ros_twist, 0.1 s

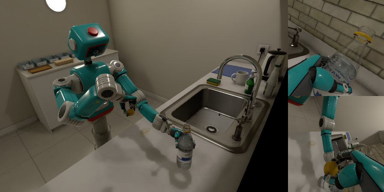R 387 -55 260, 17 7 -98, -23 97 3, 25, tips 10 12 82, 16 47 83, 4 47 83, -7 29 37, -15 27 34. L 571 51 122, 72 -68 -14, -68 -73 0, 55, tips 7 1 83, 13 -65 83, 2 -64 83, -8 -65 81, -18 -65 70. Camera 800 -386 617, -62 61 -49, 72 69 -6

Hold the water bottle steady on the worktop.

right_twist: {linear: {x: -0.006, y: 0.001, z: 0.003}, angular: {x: 0.00, y: 0.00, z: 0.00}}
right_gripper: {position: 0.010}
right_thumb: {thumb_x: 0.000, thumb_y: 0.000, thumb_z: 0.000}
right_index: {index_x: 0.000, index_y: 0.000, index_z: 0.000}
right_middle: {middle_x: 0.000, middle_y: 0.000, middle_z: 0.000}
right_ring: {ring_x: 0.000, ring_y: 0.000, ring_z: 0.000}
right_little: {little_x: 0.000, little_y: 0.000, little_z: 0.000}
left_twist: {linear: {x: -0.106, y: -0.059, z: 0.063}, angular: {x: 0.00, y: 0.00, z: -0.26}}
left_gripper: {position: 0.040}
left_thumb: {thumb_x: 0.000, thumb_y: 0.000, thumb_z: 0.000}
left_index: {index_x: 0.000, index_y: 0.000, index_z: 0.000}
left_middle: {middle_x: 0.005, middle_y: 0.013, middle_z: 0.006}
left_ring: {ring_x: 0.000, ring_y: 0.000, ring_z: 0.000}
left_little: {little_x: -0.001, little_y: 0.021, little_z: 0.005}
